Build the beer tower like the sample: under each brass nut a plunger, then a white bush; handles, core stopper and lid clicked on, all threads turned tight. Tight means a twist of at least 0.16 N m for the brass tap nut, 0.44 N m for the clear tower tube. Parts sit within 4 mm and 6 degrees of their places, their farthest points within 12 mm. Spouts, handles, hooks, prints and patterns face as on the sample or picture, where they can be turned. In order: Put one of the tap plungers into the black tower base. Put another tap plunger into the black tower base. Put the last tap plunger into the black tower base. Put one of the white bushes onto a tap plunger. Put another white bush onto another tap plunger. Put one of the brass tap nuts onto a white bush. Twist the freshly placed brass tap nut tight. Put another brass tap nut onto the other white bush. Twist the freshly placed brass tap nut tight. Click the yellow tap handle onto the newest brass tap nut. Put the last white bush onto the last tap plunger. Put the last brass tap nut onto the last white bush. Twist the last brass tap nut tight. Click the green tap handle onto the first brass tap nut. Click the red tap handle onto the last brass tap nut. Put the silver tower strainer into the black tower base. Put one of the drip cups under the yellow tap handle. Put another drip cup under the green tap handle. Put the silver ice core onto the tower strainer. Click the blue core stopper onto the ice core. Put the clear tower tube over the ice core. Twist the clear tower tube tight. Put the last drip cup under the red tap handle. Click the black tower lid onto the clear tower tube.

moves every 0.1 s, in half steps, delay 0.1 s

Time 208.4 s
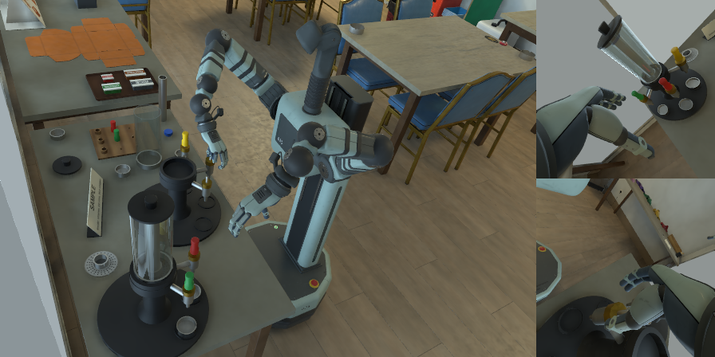C541 R495742537500600500569500427055t514499604i520567605m506567605r492534555e482674620 L521698433500600500585500553080t513510603i518411604m503411605r489410602e599664477

R499500466500472500500t502515500
R478500472500472500500t495516500
R465500489498472500500t489514500
R459502509498470502500t482506501
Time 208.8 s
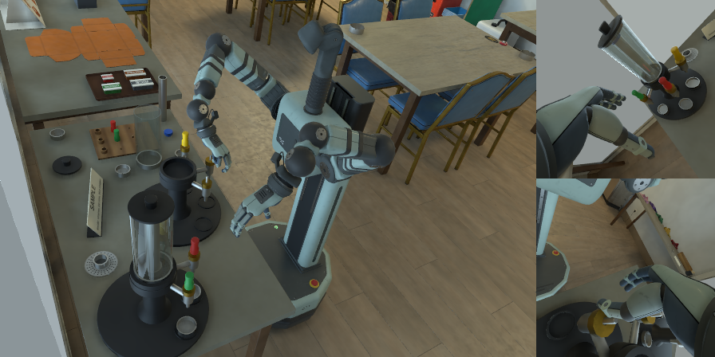C541 R494742532501600500582499443031t528523602i520567605m506567605r492534555e482674612 L522698432499600500585500553080t513510603i518411604m503411605r489410602e599664477

R459504535500470502500t483494502
R467506553502474500500t485485503
R478506546502484500500t490477504
Rt499474504
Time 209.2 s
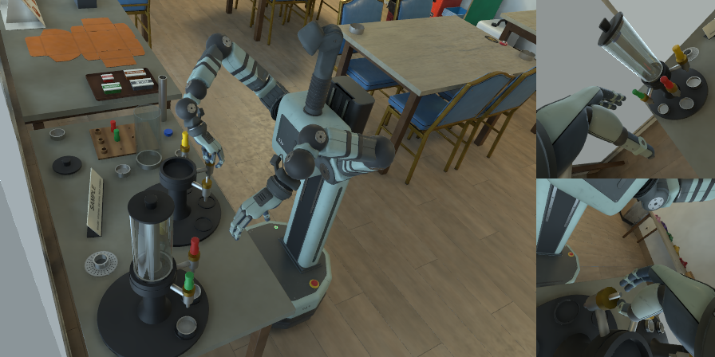C541 R487742538500600500591500458032t505522603i520567605m506567605r492534555e483673613 L522698431500600500585500553080t513510603i518411604m503411605r489410602e599664477

R501504510t504483501
Rt506496500
Rt506502500
Rt505505500
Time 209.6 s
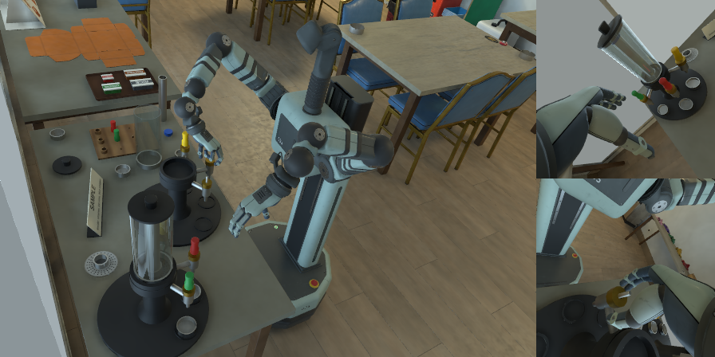C541 R487742539500600500591500458046t510509604i520567605m506567605r492534555e484673613 L522698432500600500585500553080t513510603i518411604m503411605r489410602e599664477

R502500502
hold
hold
hold
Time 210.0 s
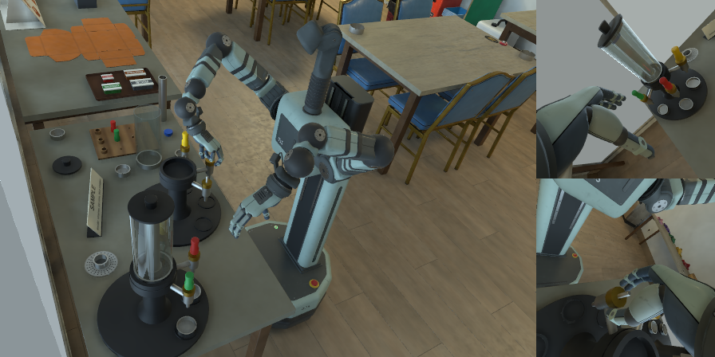C541 R487742539500600500591500458042t513512604i520567605m506567605r492534555e484673613 L522698432500600500585500553080t513510603i518411604m503411605r489410602e599664477

R529502512500488500500e498502502
R554504523500476500500
R557502513500470500500
R549500494500468500500
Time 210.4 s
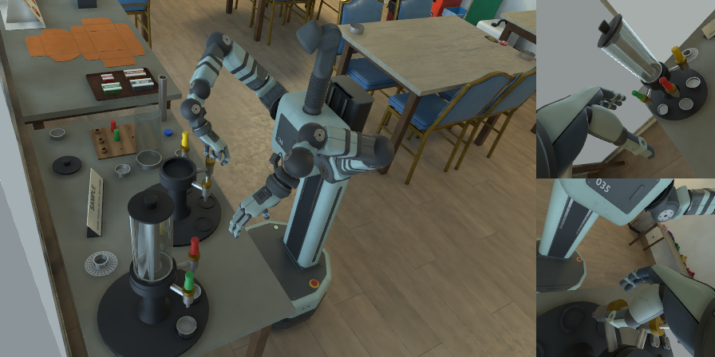C541 R495743542500600500596500471048t514506604i520567605m506567605r492534555e484672613 L521698432500600500585500553080t513510603i518411604m503411605r489410602e600664477

R528500474500466500500t498507500
R505502464498468500500t495508500
R479502464498468500500t490505500
R458502476500468500500t488498501
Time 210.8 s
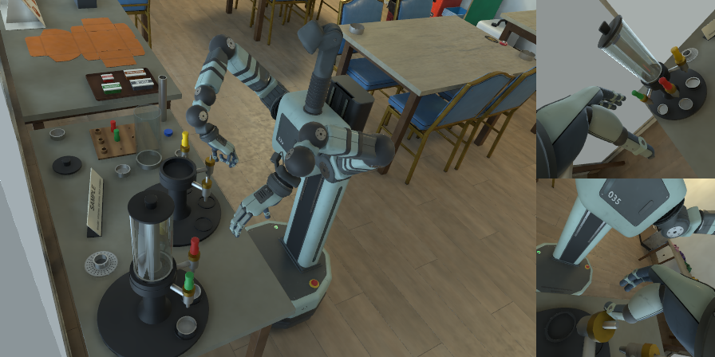C541 R497743536500600500600500493033t517521603i520567605m506567605r492534555e487671601 L522698432500600500585500553080t513510603i518411604m503411605r489410602e599664477

R445504507500468500500t491492501
R447502538500472500500t496490501
R469498536498482500500t500494500
Rt503497500
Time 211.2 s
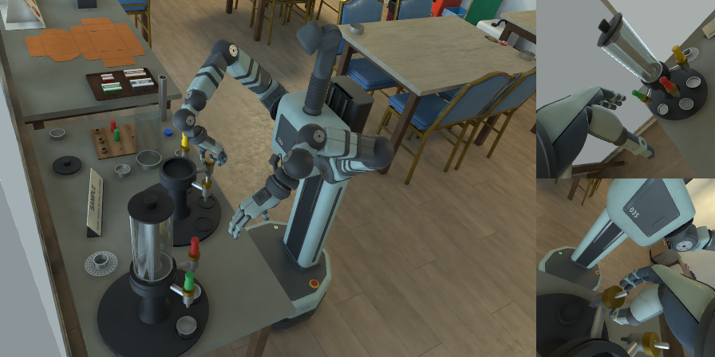C541 R487743540500600500599500512041t508513604i520567605m506567605r492534555e490670597 L521698432500600500585500553080t513510603i518411604m503411605r489410602e599664477

R502498504t504499500
Rt504500500
hold
hold
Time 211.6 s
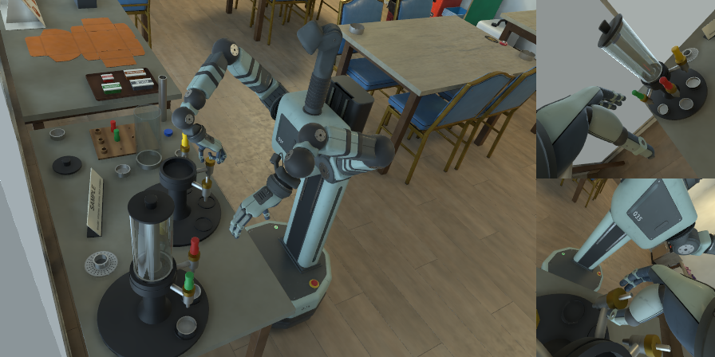C541 R487743540500600500599500513042t512512604i520567605m506567605r492534555e490670597 L522698431500600500585500553080t513510603i518411604m503411605r489410602e600664477

hold
R499500506
hold
hold
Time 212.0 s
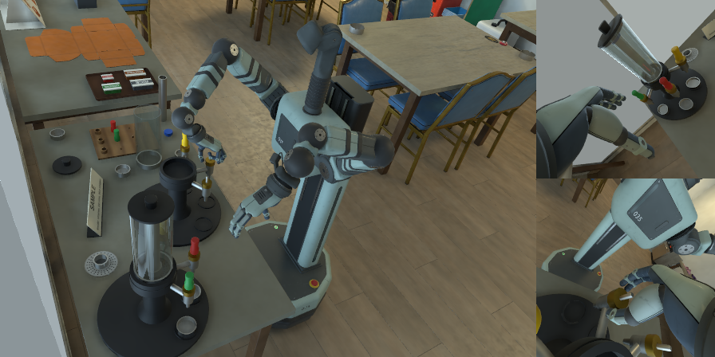C541 R487743540500600500599500513042t512512604i520567605m506567605r492534555e490670597 L522698432500600500585500553080t513510603i518411604m503411605r489410602e600664477

hold
R502500502500472500500
R502500502500450500500t500502500i500498500m500499500
R502500500500460500500t500505500i500495500m500495500
R502500500t500509500i500492500m500492500
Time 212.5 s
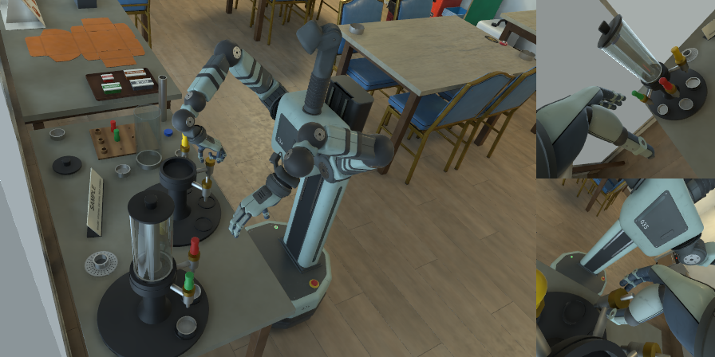C541 R487743540500600500594500534041t513513604i520566605m506566605r492534555e495669590 L522698432500600500585500553080t513510603i518411604m503411605r489410602e600664477

Rt500511500i500490500m500490500
R498500504500506500500t500503500i500499500m499500500
R500500504500542500500t501506498i499499499m499500499r500500498
R502500504500582500500t502512497i499497499m499497498
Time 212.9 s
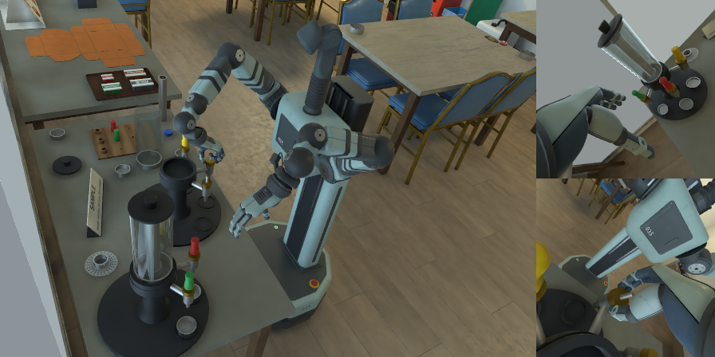C541 R487743540500600500595500532030t512518605i520560606m505561605r492534555e493669593 L522698432500600500585500553080t513510603i518411604m503411605r489410602e599664477

R501498506500604500500t502509498i499497499m500497499r500500497
R501496506500606500500t502509498i500496499e449528610
R504496504500606500500t503510498i499495499m500497499r500500498
R504496504500606500500t504511498i499494499m500495499r500500498
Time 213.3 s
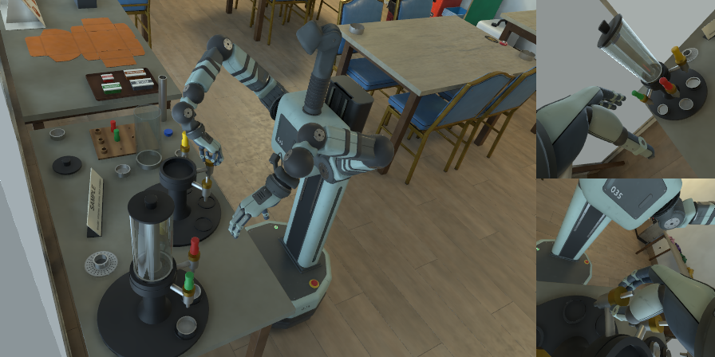C541 R487744540500600500592500462028t511520604i520560605m505561604r492534552e482674615 L521698432500600500585500553080t513510603i518411604m503411605r489410602e600664477

R504496504500608500500r500500498
R504496504500606500500t504513497i499491498m500493498r500500498
R504496502500606500500t504513497m500492498r500500498e510496549
R504498502500608502500r500500498
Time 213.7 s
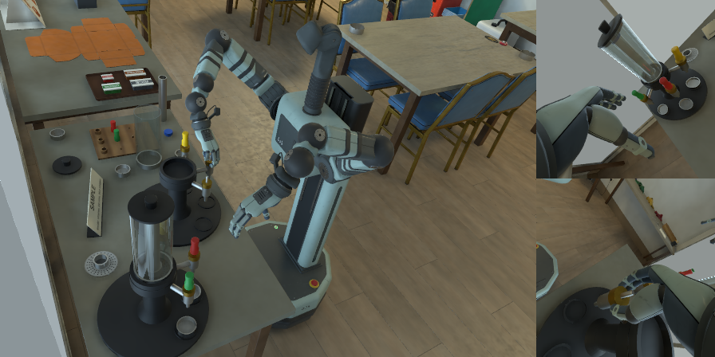C541 R487744540501600501539500408027t511521604i519560605m505560605r492534550e482675630 L522698432500600500585500553080t513510603i518411604m503411605r489410602e600664477

R504498502500606502500
R506498502500606500500
R506498502500608500500r500501499
R506500502500606500500e562436407
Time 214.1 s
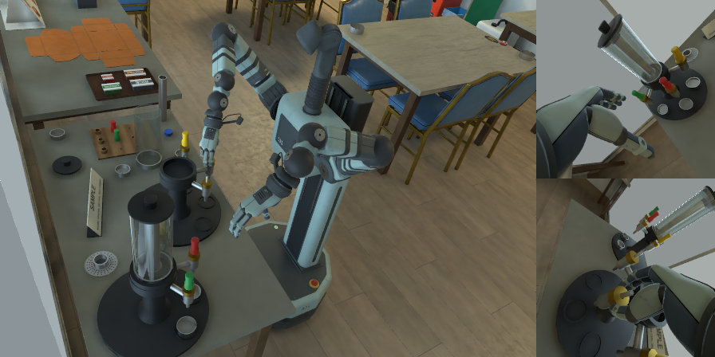C541 R487744540501600500465501406027t512521604i520560605m505560605r492534548e491665625 L521698432500600500585500553080t513510603i518411604m503411605r489410602e599664477

R504500502500606502500
R504500502500600502500
R504498502500566502500r499501499
hold
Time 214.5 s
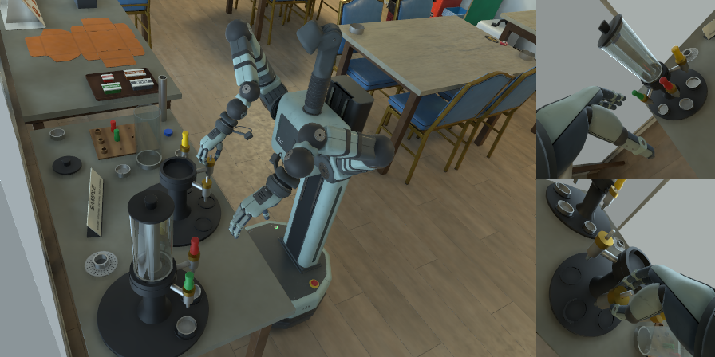C541 R488744540500600500412500453027t512520604i520560605m505560605r492535548e504656605 L522698432500600500585500553080t513510603i518411604m503411605r489410602e600664477

hold
hold
R504498502502494500500t502510498i500493499m500494498
R504498500502488500500t500503500i500498500m500498500
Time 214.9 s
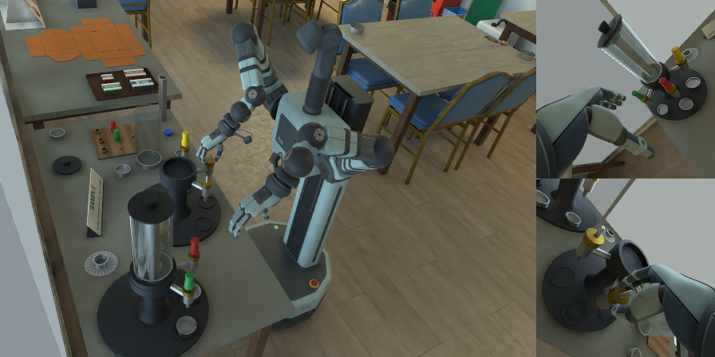C541 R487743540500600500410500457027t513520604i520560605m505560605r491536547e504656605 L521698432500600500585500553080t513510603i518411604m503411605r489410602e599664477

R504500502500484500500t499500500i499500500m500501500
R504500502500484500500t499499500i500501500
R502500502500484500500m500501500
R500500502500484500500t500499500i500501500m500501500
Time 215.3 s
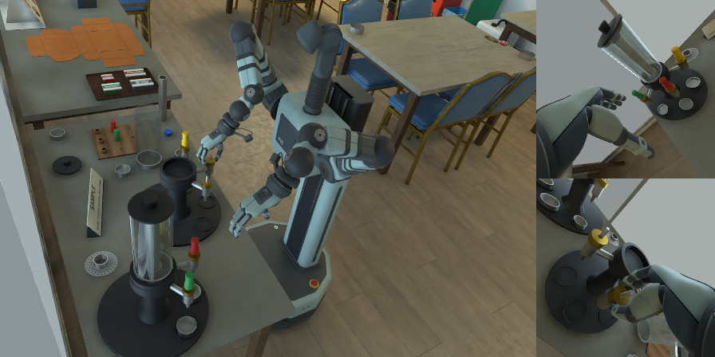C541 R488743540500600500415500448030t513519604i520562605m505561605r491536547e502657608 L522698432500600500585500553080t513510603i518411604m503411605r489410602e600664477

R500500504500484500500t500497500i500502500m500503500
R500500504500484500500t500495500i500504500m500505500
R500500504500484500500m500503500
R500500504500486500500i500502500r500499503
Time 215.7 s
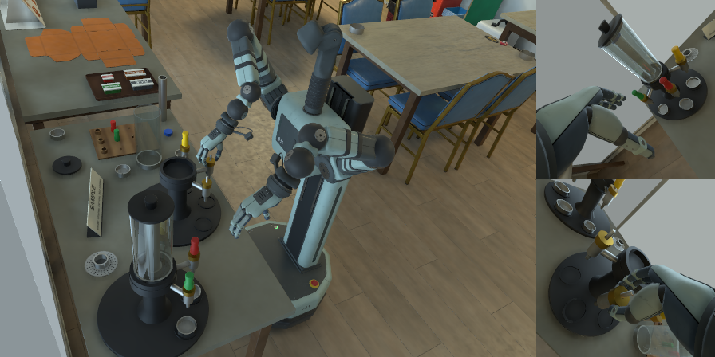C541 R488744540500600500422500438037t512516604i520565605m505565605r491536547e500658612 L522698432500600500585500553080t513510603i518411604m503411605r489410602e599664477

Rt500498500r500499504
R500498502500496500500r500500505
Rr501499505
Rt500504500i500496500m500497500r501499505
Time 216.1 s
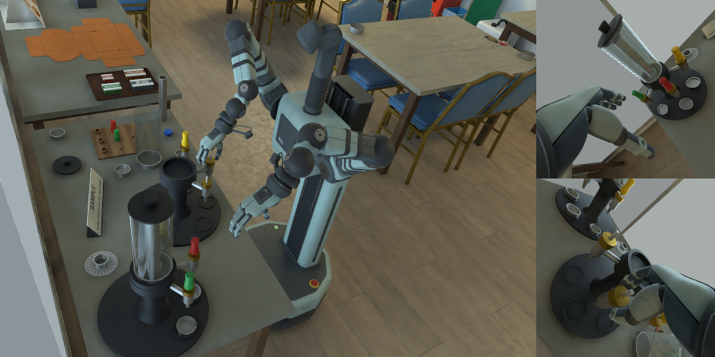C541 R487744540500600500425500434040t512513604i520566605m505566605r491535551e499658613 L522698432500600500585500553080t513510603i518411604m503411605r489410602e599664477

Rt500508500i500493500m500493500
Rt500510500i500490500m500490500
Rt500503500i500498500m500498500
Rt501511497i499495498m500496498r500500499
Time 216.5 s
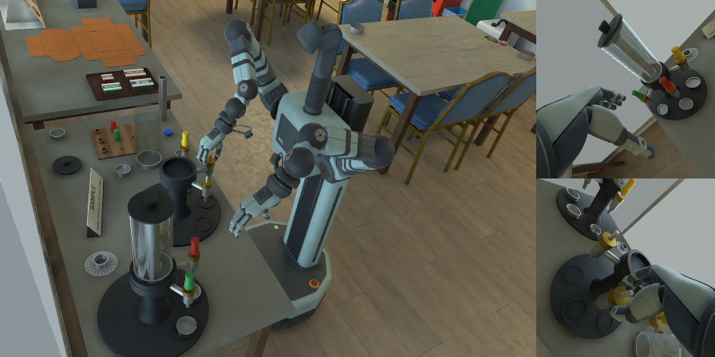C541 R487744540500600500425500434029t512519605i520560606m505560606r492534555e499658613 L522698432500600500585500553080t513510603i518411604m503411605r489410602e599664477

Rt502521493i499490497m500492496r500500497
Rt503526490i499487496m500488495
Rt503524492m500489496
R502498502498508500500t503525491i498485496m500487496r500500498e499502492
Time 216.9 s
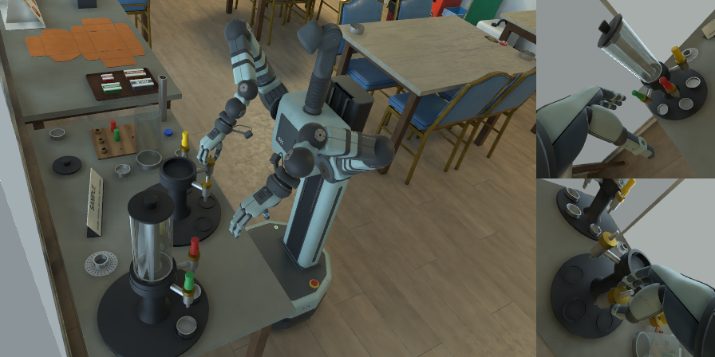C541 R487744540500600500425500434026t513521604i521560605m505559604r492534553e499658613 L522698432500600500585500553080t513510603i518411604m503411605r489410602e599664477

R502498502498524500500r500500498e512496475
R502500502500534500500t503526491r500500498
R502500502500538500500r500500498
R502498502500540500500
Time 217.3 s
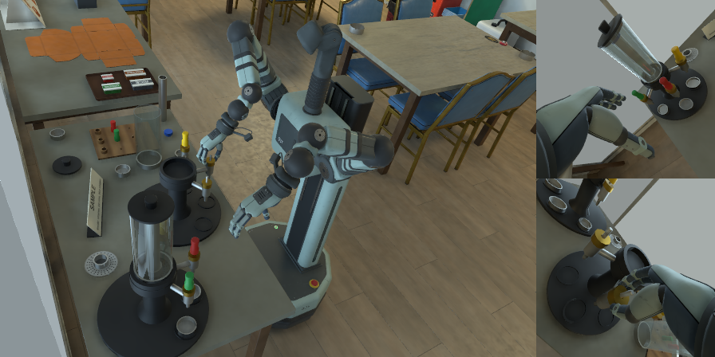C541 R487744540500600500413500451026t512521604i521560605m505559605r492534550e503657607 L522698432500600500585500553080t513510603i518411604m503411605r489410602e599664477

R502500502500540500500r500500498
R502500502500538500500
R502500504500538500500
R502500504500530500500t506526490r500501499
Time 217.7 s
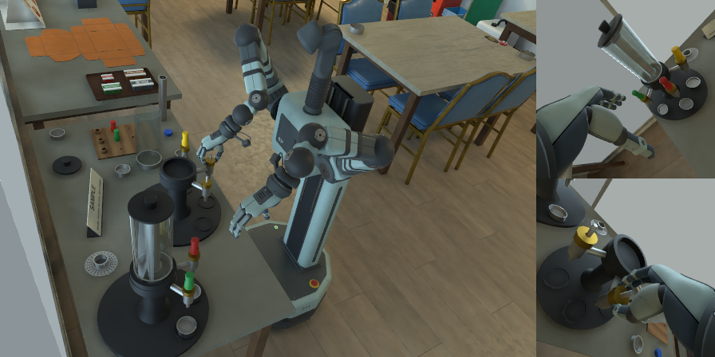C541 R488744540500600500403500477025t510521604i521559605m505559605r492534549e509656598 L522698432500600500585500553080t513510603i518411604m503411605r489410602e599664477

hold
R502500504500504500500
hold
Rt508525491r499501499
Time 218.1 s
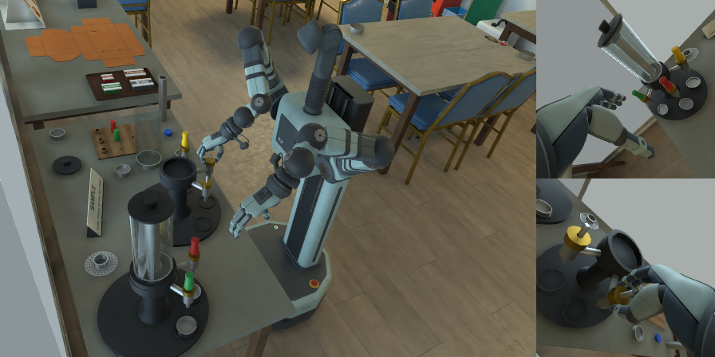C541 R488744540500600500401500483025t510522604i521560605m505559605r492535548e510656596 L522698432500600500585500553080t513510603i518411604m503411605r489410602e599664477

R500500504500494500500t504513497i498493499m500493498r500501500
R500500504500484498500t499500500i500499500m500499500r500499500
R500498504500478498500t499500500i500501500m500501500r501499501
R502500502500474500500t499500500
